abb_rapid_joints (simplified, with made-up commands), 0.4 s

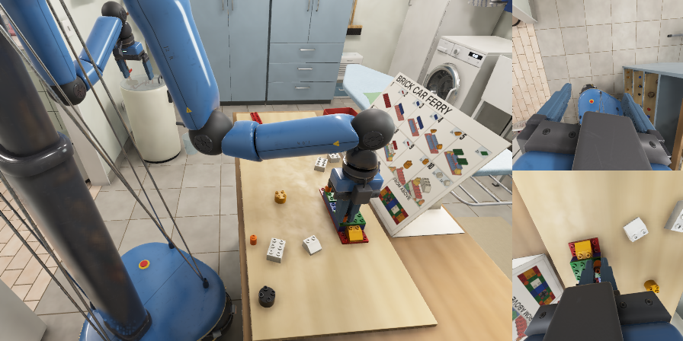R joints 74 10 98 0 -107 69, 191 -611 69, 0 0 -100, -59 81 0, 14. L joints 15 -3 129 0 -114 5, 413 304 160, 21 6 -98, 34 -94 2, 94. Torso joints 781. Base. Camera -294 -650 531, 69 39 -61, 51 -86 2
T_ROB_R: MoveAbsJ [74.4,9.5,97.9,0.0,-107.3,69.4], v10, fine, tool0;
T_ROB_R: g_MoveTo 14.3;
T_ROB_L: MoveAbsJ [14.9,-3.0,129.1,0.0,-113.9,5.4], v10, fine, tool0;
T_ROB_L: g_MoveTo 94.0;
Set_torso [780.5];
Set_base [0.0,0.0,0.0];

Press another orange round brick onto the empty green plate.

T_ROB_R: MoveAbsJ [74.5,9.5,97.2,0.0,-106.6,69.4], v10, fine, tool0;
T_ROB_R: g_MoveTo 0.3;
Set_base [0.1,0.0,0.0];
